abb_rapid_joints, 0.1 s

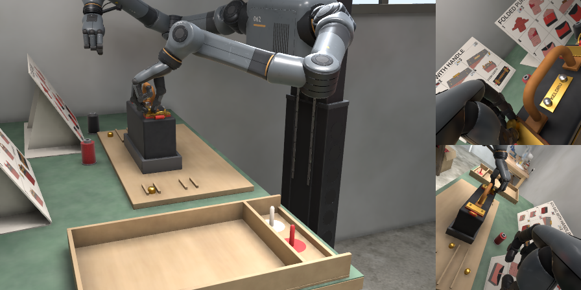R joints 31 71 -2 94 101 -91 -38, 560 -382 285, 0 0 -100, 50 87 0, 9, tips 17 29 107, 25 64 109, 6 44 75, -13 40 67. L joints 53 46 -49 110 53 -70 30, 600 35 193, 0 0 -100, -80 60 0, 8, tips 17 -35 123, 25 -63 125, 6 -56 122, -14 -42 57. Torso joints 698. Base. Camera 1211 1170 519, -57 -76 -32, -80 60 1
T_ROB_R: MoveAbsJ [31.4,70.7,-2.4,94.0,100.8,-90.6,-38.2], vmax, fine, tool0;
T_ROB_R: g_MoveTo 8.7;
T_ROB_R: Set_thumb [17.4,28.7,107.4];
T_ROB_R: Set_index [25.5,63.9,109.1];
T_ROB_R: Set_middle [5.6,43.9,74.9];
T_ROB_R: Set_ring [-13.1,40.3,66.9];
T_ROB_L: MoveAbsJ [53.0,45.5,-49.2,109.8,53.0,-70.0,30.1], vmax, fine, tool0;
T_ROB_L: g_MoveTo 7.7;
T_ROB_L: Set_thumb [16.8,-35.1,122.5];
T_ROB_L: Set_index [25.0,-63.0,124.9];
T_ROB_L: Set_middle [5.6,-55.5,122.3];
T_ROB_L: Set_ring [-13.5,-42.3,56.5];
Set_torso [697.7];
Set_base [0.0,0.0,0.0];

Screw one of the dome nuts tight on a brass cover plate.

T_ROB_R: MoveAbsJ [31.3,70.7,-2.3,93.8,100.9,-90.6,-38.4], vmax, fine, tool0;
T_ROB_R: Set_thumb [17.4,28.2,108.0];
T_ROB_R: Set_index [25.4,64.0,109.1];
T_ROB_R: Set_middle [5.6,44.1,75.1];
T_ROB_R: Set_ring [-13.1,40.3,67.0];
T_ROB_L: MoveAbsJ [53.9,46.2,-48.1,107.5,62.6,-66.9,15.2], vmax, fine, tool0;
T_ROB_L: g_MoveTo 0.0;
T_ROB_L: Set_thumb [18.8,-62.1,110.5];
T_ROB_L: Set_index [22.9,-44.1,117.9];
T_ROB_L: Set_middle [5.6,-48.5,119.3];
T_ROB_L: Set_ring [-13.3,-41.6,57.0];
